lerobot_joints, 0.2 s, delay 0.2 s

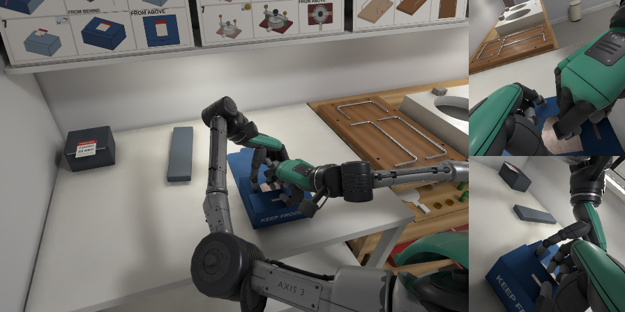R joints 86 -11 -86 86 24 -73 69, 461 289 883, 26 16 -95, 80 51 30, 6, tips 18 33 103, 17 65 109, 6 44 71, -10 40 63, -21 39 57. L joints 61 50 -29 77 100 -101 -44, 515 287 890, -32 -12 -94, -35 94 -1, 63, tips 19 9 122, 16 -95 127, 6 -44 75, -10 -41 66, -22 -39 60. Torso joints 177. Base. Camera -9 464 1406, 76 -11 -63, -14 -99 0
{"right_j1.pos": 85.9, "right_j2.pos": -11.2, "right_j3.pos": -85.9, "right_j4.pos": 86.1, "right_j5.pos": 23.5, "right_j6.pos": -72.6, "right_j7.pos": 68.7, "right_grip.pos": 7, "right_thumb_x.pos": 17.8, "right_thumb_y.pos": 33.3, "right_thumb_z.pos": 103.4, "right_index_x.pos": 17.2, "right_index_y.pos": 65.5, "right_index_z.pos": 109.2, "right_middle_x.pos": 6.1, "right_middle_y.pos": 43.8, "right_middle_z.pos": 71.1, "right_ring_x.pos": -9.5, "right_ring_y.pos": 39.9, "right_ring_z.pos": 63.3, "right_little_x.pos": -21.4, "right_little_y.pos": 39.4, "right_little_z.pos": 56.7, "left_j1.pos": 61.4, "left_j2.pos": 49.7, "left_j3.pos": -28.8, "left_j4.pos": 77.1, "left_j5.pos": 100.3, "left_j6.pos": -101.0, "left_j7.pos": -43.6, "left_grip.pos": 66, "left_thumb_x.pos": 18.9, "left_thumb_y.pos": 8.8, "left_thumb_z.pos": 122.5, "left_index_x.pos": 15.9, "left_index_y.pos": -95.1, "left_index_z.pos": 126.5, "left_middle_x.pos": 5.9, "left_middle_y.pos": -43.7, "left_middle_z.pos": 74.6, "left_ring_x.pos": -9.5, "left_ring_y.pos": -40.5, "left_ring_z.pos": 66.5, "left_little_x.pos": -21.6, "left_little_y.pos": -39.4, "left_little_z.pos": 59.5, "t1.pos": 176.6, "forward.pos": 0.0, "left.pos": 0.0, "turn_left.pos": 0.0}

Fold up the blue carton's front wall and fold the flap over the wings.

{"right_j1.pos": 88.9, "right_j2.pos": -12.0, "right_j3.pos": -87.4, "right_j4.pos": 87.3, "right_j5.pos": 30.6, "right_j6.pos": -75.2, "right_j7.pos": 69.9, "right_grip.pos": 2, "right_thumb_x.pos": 17.8, "right_thumb_y.pos": 34.6, "right_thumb_z.pos": 104.7, "right_index_x.pos": 18.3, "right_index_y.pos": 58.9, "right_index_z.pos": 105.9, "right_middle_x.pos": 6.1, "right_middle_y.pos": 43.8, "right_middle_z.pos": 69.0, "right_ring_x.pos": -10.0, "right_ring_y.pos": 40.8, "right_ring_z.pos": 61.1, "right_little_x.pos": -21.3, "right_little_y.pos": 39.9, "right_little_z.pos": 55.5, "left_j1.pos": 61.6, "left_j2.pos": 49.7, "left_j3.pos": -28.8, "left_j4.pos": 77.0, "left_j5.pos": 100.2, "left_j6.pos": -101.1, "left_j7.pos": -43.6, "left_grip.pos": 65, "left_thumb_x.pos": 18.8, "left_thumb_y.pos": 8.6, "left_thumb_z.pos": 122.6, "left_index_x.pos": 15.5, "left_index_y.pos": -96.4, "left_index_z.pos": 125.6, "left_middle_x.pos": 6.2, "left_middle_y.pos": -44.0, "left_middle_z.pos": 74.5, "left_ring_x.pos": -9.5, "left_ring_y.pos": -40.6, "left_ring_z.pos": 66.5, "left_little_x.pos": -21.3, "left_little_y.pos": -39.6, "left_little_z.pos": 59.7, "t1.pos": 175.7, "forward.pos": 0.0, "left.pos": -0.1, "turn_left.pos": 0.0}
